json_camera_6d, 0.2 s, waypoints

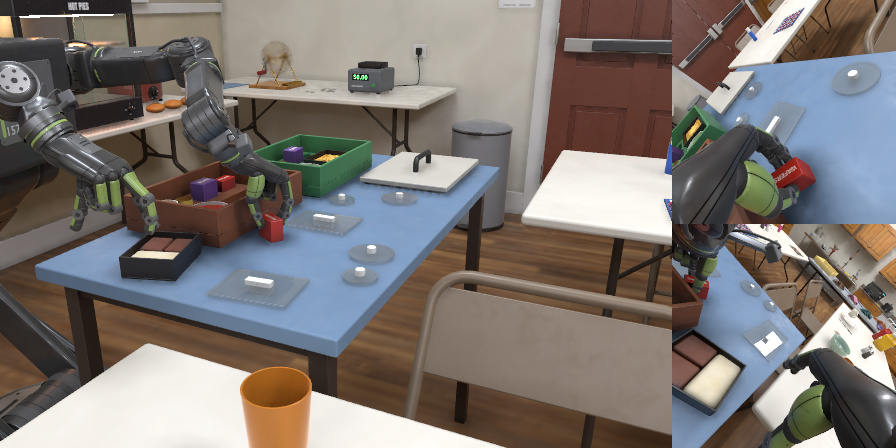R -325 0 896, 5 95 32, 99 0 -15, 96, tips 15 -12 123, 24 105 125, 6 106 125, -10 40 66, -21 39 59. L -122 -9 1146, 1 94 34, -82 20 -53, 22, tips 15 -28 124, 24 -65 125, 6 -65 125, -10 -40 60, -21 -39 54. Base. Camera 417, -1 -94 -34
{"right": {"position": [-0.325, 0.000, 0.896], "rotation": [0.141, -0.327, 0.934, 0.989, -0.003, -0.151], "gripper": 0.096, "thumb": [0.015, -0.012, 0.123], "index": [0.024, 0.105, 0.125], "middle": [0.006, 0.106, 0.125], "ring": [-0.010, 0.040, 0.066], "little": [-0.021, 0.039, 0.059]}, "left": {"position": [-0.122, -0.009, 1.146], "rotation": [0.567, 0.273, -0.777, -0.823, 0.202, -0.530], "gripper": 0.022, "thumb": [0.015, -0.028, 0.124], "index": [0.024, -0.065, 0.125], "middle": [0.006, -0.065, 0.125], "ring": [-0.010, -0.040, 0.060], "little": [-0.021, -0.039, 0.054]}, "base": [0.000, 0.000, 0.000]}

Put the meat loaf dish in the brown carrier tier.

{"right": {"position": [-0.323, -0.008, 0.902], "rotation": [0.133, -0.330, 0.935, 0.990, 0.000, -0.141], "gripper": 0.096, "thumb": [0.015, -0.012, 0.124], "index": [0.024, 0.106, 0.124], "middle": [0.006, 0.106, 0.125], "ring": [-0.010, 0.040, 0.066], "little": [-0.021, 0.039, 0.059]}, "left": {"position": [-0.123, -0.060, 1.132], "rotation": [0.567, 0.272, -0.777, -0.823, 0.201, -0.531], "gripper": 0.007, "thumb": [0.017, -0.045, 0.119], "index": [0.023, -0.056, 0.123], "middle": [0.005, -0.057, 0.122], "ring": [-0.010, -0.041, 0.057], "little": [-0.021, -0.040, 0.052]}, "base": [0.000, -0.001, 0.000]}
